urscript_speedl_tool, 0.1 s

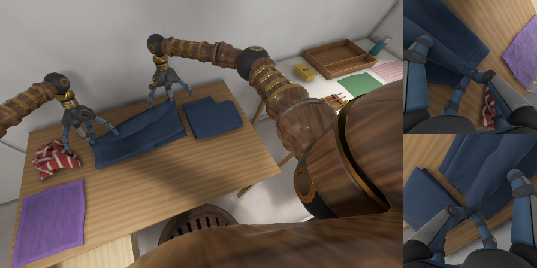R -163 706 633, 8 97 -21, -35 23 91, 0, tips 0 -3 177, 116 0 177, 0 16 177, -116 0 177. L -535 741 404, 16 88 -44, 32 -47 -82, 0, tips 0 7 178, 115 0 177, 0 -11 178, -116 0 177. Base. Head -21 59. Camera 1595, 0 86 51, 100 0 0

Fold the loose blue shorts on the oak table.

speedl(in_tool([-0.005, -0.130, -0.086, 0.00, 0.00, 0.00]), a=5) # right
rq_move(255) # right
set_thumb([0.000, 0.000, 0.000]) # right
set_index([0.000, 0.000, 0.000]) # right
set_middle([0.000, 0.000, 0.000]) # right
set_ring([0.000, 0.000, 0.000]) # right
speedl(in_tool([0.003, 0.076, -0.023, 0.14, -0.01, 0.00]), a=5) # left
rq_move(255) # left
set_thumb([0.000, 0.000, 0.000]) # left
set_index([0.000, 0.000, 0.000]) # left
set_middle([0.000, 0.000, 0.000]) # left
set_ring([0.000, 0.000, 0.000]) # left
set_base([0.000, 0.000, 0.00])
set_head([0.00, 0.00])
